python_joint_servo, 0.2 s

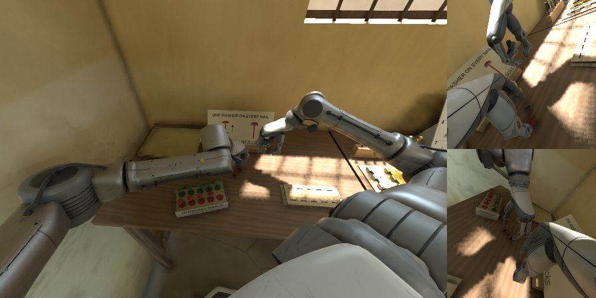R joints -18 72 23 125 99 -71 -21, 419 -468 917, -8 8 -99, 72 70 0, 5, tips 17 36 122, 19 66 124, 7 47 80, -11 44 71. L joints 81 -1 -82 89 52 -54 43, 457 -347 872, 0 0 -100, -30 95 0, 57, tips 13 -14 134, 25 -88 135, 7 -88 135, -11 -43 71. Torso joints 682. Base. Head -34 43. Camera 122 -51 1386, 60 -41 -68, -57 -82 0
right.servo_j([-0.311, 1.265, 0.408, 2.182, 1.719, -1.238, -0.361])
right.gripper.move(0.005)
right.move_thumb(0.017, 0.036, 0.122)
right.move_index(0.019, 0.066, 0.124)
right.move_middle(0.007, 0.047, 0.080)
right.move_ring(-0.011, 0.044, 0.071)
left.servo_j([1.414, -0.016, -1.438, 1.560, 0.909, -0.942, 0.749])
left.gripper.move(0.057)
left.move_thumb(0.013, -0.014, 0.134)
left.move_index(0.025, -0.088, 0.135)
left.move_middle(0.007, -0.088, 0.135)
left.move_ring(-0.011, -0.043, 0.071)
torso.move(0.682)
base.move(0.000, 0.000, 0.000)
head.move(-0.601, 0.750)

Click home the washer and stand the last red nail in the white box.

right.move_thumb(0.017, 0.035, 0.122)
right.move_middle(0.007, 0.047, 0.079)
right.move_ring(-0.011, 0.044, 0.072)
left.servo_j([1.396, -0.023, -1.448, 1.559, 0.875, -0.952, 0.784])
left.move_thumb(0.012, -0.014, 0.134)
